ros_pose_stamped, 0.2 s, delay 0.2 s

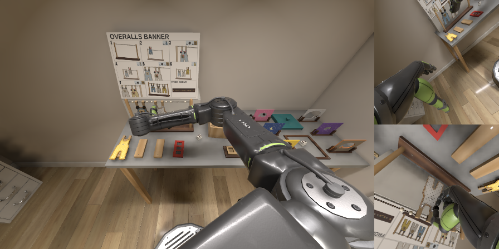R 624 -153 169, 87 -48 10, 14 5 -99, 4, tips 17 33 106, 19 59 108, 7 45 62, -10 43 56, -22 42 51. L 328 483 239, 0 -1 -100, -81 58 -1, 96, tips 15 12 123, 21 -106 124, 4 -106 125, -13 -107 122, -28 -104 102. Base. Head -30 44. Camera 94 -38 562, 62 -36 -69, -49 -87 0
right_pose: {position: {x: 0.6237, y: -0.1528, z: 0.1689}, orientation: {x: -0.308, y: 0.596, z: -0.618, w: 0.410}}
right_gripper: {position: 0.0039}
right_thumb: {thumb_x: 0.0175, thumb_y: 0.0331, thumb_z: 0.1063}
right_index: {index_x: 0.0193, index_y: 0.0589, index_z: 0.1084}
right_middle: {middle_x: 0.0068, middle_y: 0.0451, middle_z: 0.0622}
right_ring: {ring_x: -0.0104, ring_y: 0.0428, ring_z: 0.0561}
right_little: {little_x: -0.0222, little_y: 0.0417, little_z: 0.0507}
left_pose: {position: {x: 0.3278, y: 0.4833, z: 0.2390}, orientation: {x: 0.456, y: -0.890, z: 0.005, w: 0.000}}
left_gripper: {position: 0.0960}
left_thumb: {thumb_x: 0.0150, thumb_y: 0.0120, thumb_z: 0.1231}
left_index: {index_x: 0.0211, index_y: -0.1056, index_z: 0.1242}
left_middle: {middle_x: 0.0040, middle_y: -0.1062, middle_z: 0.1253}
left_ring: {ring_x: -0.0125, ring_y: -0.1069, ring_z: 0.1215}
left_little: {little_x: -0.0281, little_y: -0.1044, little_z: 0.1022}
base: {forward: 0.0000, left: 0.0000, turn_left: 0.000}
head: {pan: -0.517, tilt: 0.767}

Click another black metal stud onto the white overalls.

right_pose: {position: {x: 0.6353, y: -0.1593, z: 0.1705}, orientation: {x: -0.308, y: 0.597, z: -0.617, w: 0.409}}
right_gripper: {position: 0.0003}
right_thumb: {thumb_x: 0.0172, thumb_y: 0.0390, thumb_z: 0.1034}
right_index: {index_x: 0.0194, index_y: 0.0526, index_z: 0.1047}
right_ring: {ring_x: -0.0105, ring_y: 0.0430, ring_z: 0.0561}
right_little: {little_x: -0.0219, little_y: 0.0417, little_z: 0.0506}
left_pose: {position: {x: 0.3278, y: 0.4835, z: 0.2389}, orientation: {x: 0.456, y: -0.890, z: 0.005, w: 0.000}}
base: {forward: -0.0001, left: 0.0001, turn_left: 0.000}
